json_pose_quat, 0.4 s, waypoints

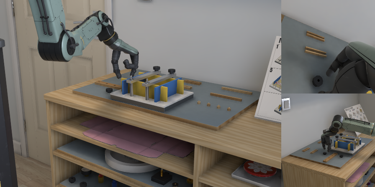R 599 222 66, 0 -1 -100, 95 -30 0, 23, tips 19 26 148, 20 86 150, 8 52 90, -13 48 80. Base. Camera -442 -1012 495, 64 70 -31, 74 -68 0
{"arm": {"position": [0.599, 0.222, 0.066], "rotation": [0.003, 0.805, 0.593, -0.001], "gripper": 0.023, "thumb": [0.019, 0.026, 0.148], "index": [0.020, 0.086, 0.150], "middle": [0.008, 0.052, 0.090], "ring": [-0.013, 0.048, 0.080]}, "base": [0.000, 0.000, 0.000]}

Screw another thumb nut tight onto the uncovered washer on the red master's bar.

{"arm": {"position": [0.613, 0.226, 0.048], "rotation": [0.002, 0.805, 0.593, -0.001], "thumb": [0.020, 0.026, 0.148], "index": [0.019, 0.085, 0.150]}}
